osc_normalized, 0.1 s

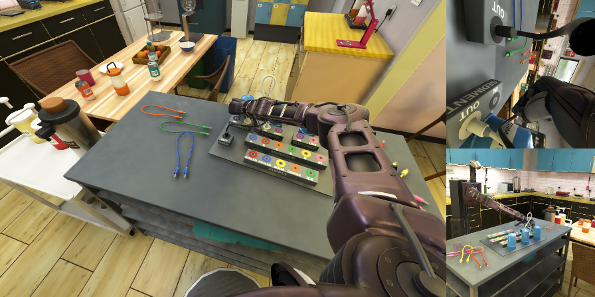R 701 -300 88, 72 -38 -58, 47 88 0, 0, tips 15 37 103, 14 44 104, 5 38 53, -8 36 47, -19 35 43. Base. Head -20 50. Camera 124 -29 578, 61 -22 -77, -34 -94 0

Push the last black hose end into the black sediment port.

[0.003, 0.001, -0.004, 0.000, 0.000, 0.000, 1.00, 0.000, 0.000, 0.000, -0.002, -0.010, -0.002, 0.000, 0.000, 0.000, 0.000, 0.000, 0.000, 0.000, 0.000, 0.000, 0.000, 0.000, 0.000, 0.000, 0.000]
